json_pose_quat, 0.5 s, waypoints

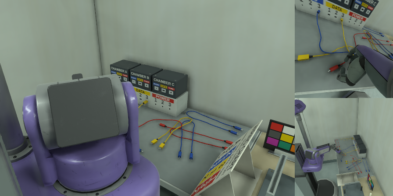R 362 453 783, -1 27 -96, 96 -28 -9, 6, tips 18 30 104, 18 66 105, 6 36 87, -9 31 78, -18 32 70. Base. Camera -125 -338 1423, 62 63 -46, 71 -71 -2
{"arm": {"position": [0.362, 0.453, 0.783], "rotation": [0.113, -0.795, -0.591, -0.079], "gripper": 0.006, "thumb": [0.018, 0.030, 0.104], "index": [0.018, 0.066, 0.105], "middle": [0.006, 0.036, 0.087], "ring": [-0.009, 0.031, 0.078], "little": [-0.018, 0.032, 0.070]}, "base": [0.000, 0.000, 0.000]}

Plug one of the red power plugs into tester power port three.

{"arm": {"position": [0.360, 0.448, 0.799], "gripper": 0.007, "thumb": [0.017, 0.029, 0.104], "middle": [0.006, 0.036, 0.086], "little": [-0.018, 0.032, 0.071]}}
